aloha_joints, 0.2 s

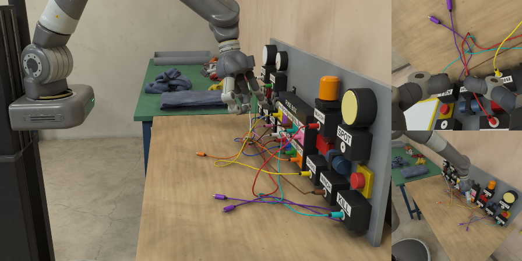R joints 26 26 21 102 -49 55 -57, 632 -168 253, 16 -29 -94, 56 81 -16, 16, tips 0 -21 158, 30 125 157, 0 19 160, -30 119 162. Torso joints 797. Base. Camera 431 -1255 573, 6 95 -32, 100 -7 -1
[0.458, 0.454, 0.369, 1.783, -0.860, 0.955, -0.989, 0.11, 0.000, -0.021, 0.158, 0.030, 0.125, 0.157, 0.000, 0.019, 0.160, -0.030, 0.119, 0.162, 0.797, 0.000, 0.000, 0.000]

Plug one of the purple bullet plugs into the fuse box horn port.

[0.443, 0.541, 0.332, 1.635, -0.785, 1.183, -0.933, 0.11, 0.000, -0.021, 0.158, 0.030, 0.125, 0.157, 0.000, 0.020, 0.160, -0.030, 0.122, 0.159, 0.797, 0.000, 0.000, 0.000]
